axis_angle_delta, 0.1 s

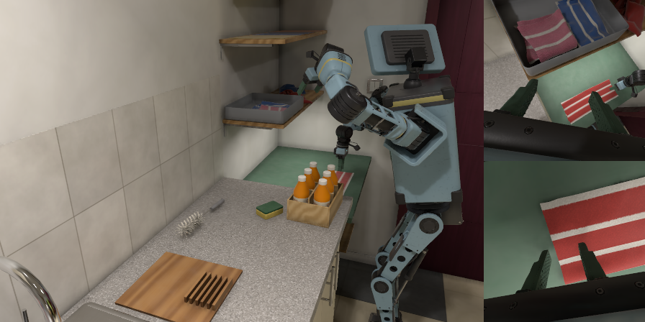R 360 -319 831, 0 10 -100, 2 99 10, 44. L 442 142 1349, 51 -39 -76, -61 -79 0, 81. Base. Camera 22 1726 1659, 40 -84 -36, -91 -42 -2

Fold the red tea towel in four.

right position: 0.0 -0.2 -1.4; rotation: 0.47 0.81 0.35 0.3
left position: 0.1 0.1 0.0
base: 0.0 0.0 0.0
